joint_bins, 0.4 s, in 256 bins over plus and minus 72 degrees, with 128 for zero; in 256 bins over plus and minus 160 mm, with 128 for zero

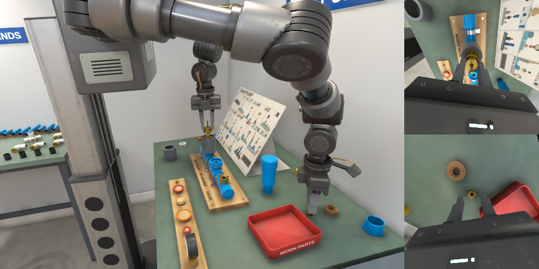R joints 79 22 -128 68 -47 4 -16, 562 -281 37, 0 0 -100, -38 -92 0, 37. L joints 92 -3 -118 127 -66 -15 114, 310 53 186, 0 0 -100, 98 -21 0, 27. Torso joints 884. Base. Camera 216 -767 491, 8 92 -38, 99 -11 -6

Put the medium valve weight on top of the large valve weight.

125 127 129 124 128 128 126 86 128 128 128 128 128 128 128 94 128 128 128 128
